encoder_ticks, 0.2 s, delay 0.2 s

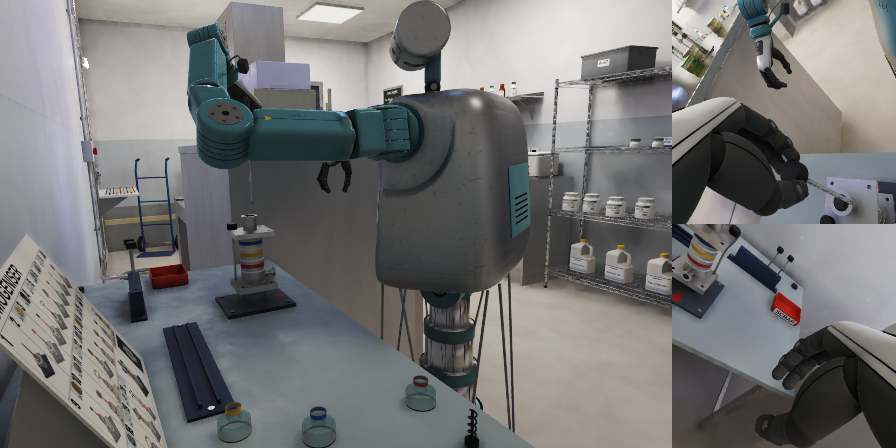R joints 96 55 -83 127 77 -63 31, 421 -129 258, 0 0 -100, 70 71 0, 38, tips 14 20 124, 24 73 125, 7 73 125. L joints 89 60 -42 103 117 -100 -26, 394 264 411, 1 1 -100, -18 98 0, 17, tips 15 -30 124, 24 -63 125, 6 -61 125. Torso joints 364. Base. Camera -372 1018 393, 56 -81 -18, -82 -57 -3
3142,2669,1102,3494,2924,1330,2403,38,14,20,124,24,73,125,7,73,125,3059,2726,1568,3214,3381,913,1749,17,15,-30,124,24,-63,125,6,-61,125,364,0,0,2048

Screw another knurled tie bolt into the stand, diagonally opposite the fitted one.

3142,2670,1101,3495,2924,1330,2403,38,15,20,124,24,73,125,7,73,125,2993,2750,1571,3269,3394,948,1712,2,17,-49,118,22,-53,122,6,-53,121,364,0,0,2048
